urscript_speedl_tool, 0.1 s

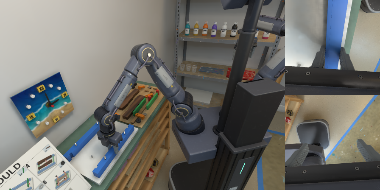R 628 455 1048, 0 100 0, 98 0 20, 110. L -196 678 533, 0 100 0, 89 0 -46, 30. Base. Camera 1591, -4 56 83, 100 7 0

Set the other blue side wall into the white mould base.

speedl(in_tool([0.000, 0.000, 0.000, 0.00, 0.00, 0.00]), a=5) # right
rq_move(0) # right
speedl(in_tool([0.001, 0.000, 0.011, 0.00, 0.00, 0.00]), a=5) # left
rq_move(161) # left
set_base([0.000, 0.000, 0.00])
